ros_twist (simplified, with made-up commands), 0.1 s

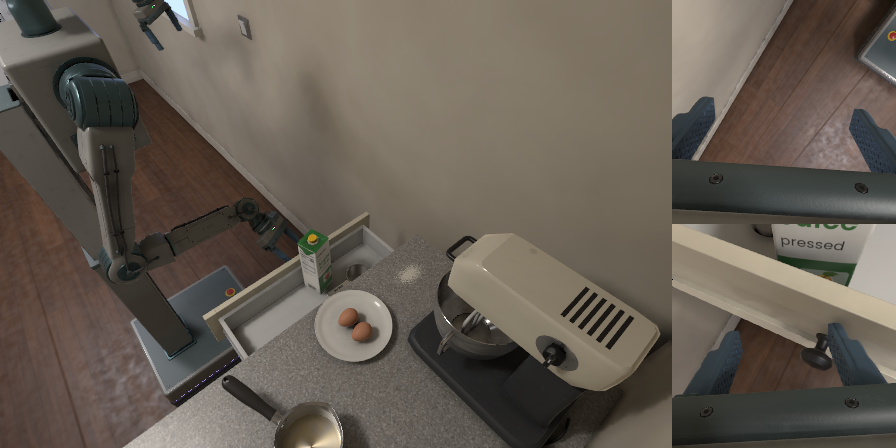R 360 -382 86, 35 -62 -70, -87 -50 0, 69. L 419 393 539, 26 -9 -96, -86 -47 -19, 110. Camera 13 -1096 1053, 40 55 -74, 78 -63 -4

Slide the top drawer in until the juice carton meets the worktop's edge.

right_twist: {linear: {x: 0.001, y: -0.149, z: -0.002}, angular: {x: 0.00, y: 0.00, z: 0.00}}
right_gripper: {position: 0.066}
left_twist: {linear: {x: 0.001, y: -0.005, z: 0.001}, angular: {x: 0.00, y: 0.00, z: 0.00}}
left_gripper: {position: 0.110}
